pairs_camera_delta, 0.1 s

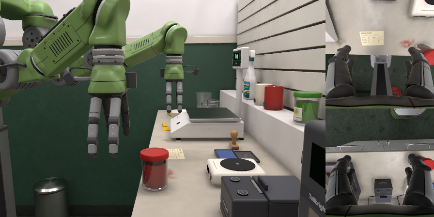R -103 62 549, 1 99 16, 2 -16 99, 126, tips 18 -74 147, 18 74 147, -18 74 147, -18 -74 147. L 41 -10 985, 1 99 16, -2 16 -99, 126, tips 18 74 147, 18 -74 147, -18 -74 147, -18 74 147. Camera 342, -1 -99 -16

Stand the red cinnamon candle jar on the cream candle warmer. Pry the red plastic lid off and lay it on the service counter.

R: position x=+3 y=+1 z=+6 rotation rx=-0.4 ry=+0.1 rz=-0.4 thumb thumb_x=+0 thumb_y=+2 thumb_z=+0 index index_x=+0 index_y=-1 index_z=+0 middle middle_x=+0 middle_y=-1 middle_z=+0 ring ring_x=+0 ring_y=+1 ring_z=+0 | L: position x=-4 y=+5 z=-5 rotation rx=-0.4 ry=+0.8 rz=-1.8 thumb thumb_x=+0 thumb_y=-2 thumb_z=+0 index index_x=+0 index_y=+2 index_z=+0 middle middle_x=+0 middle_y=+2 middle_z=+0 ring ring_x=+0 ring_y=-2 ring_z=+0
